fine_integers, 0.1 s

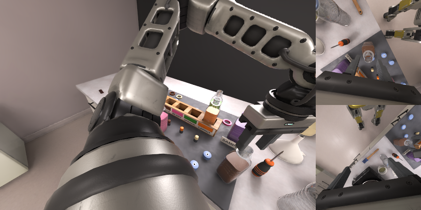R 340 -72 380, 0 0 -100, 0 100 0, 110. L 354 178 201, 0 0 -100, -97 23 0, 48. Base. Head 74 37. Camera 64 83 463, 22 77 -60, 96 -28 0
34014,-7186,38042,2,31413,11,11000,35377,17771,20103,19538,-24598,-40,4824,0,0,0,12872,6418

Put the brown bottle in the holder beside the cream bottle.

34028,-7149,38029,2,31414,10,11000,35405,17866,18703,19539,-24606,-50,4824,-2,2,3,12848,6415
